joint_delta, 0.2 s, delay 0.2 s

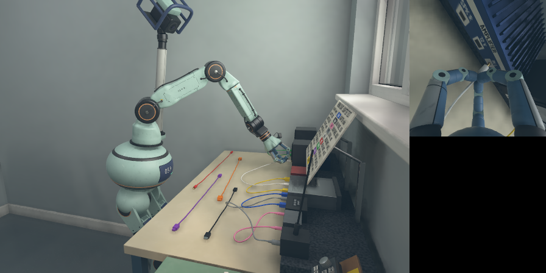R joints -27 50 92 74 -21 7, 627 246 46, 65 -1 -76, 36 -88 32, 1, tips 0 -8 134, 6 3 131, -8 6 134. Torso joints 286. Base. Camera 692 -1206 487, -32 92 -21, 95 32 -3

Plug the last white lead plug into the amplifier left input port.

R503505494501502497499t500506496i496498498m508494494 B500500500
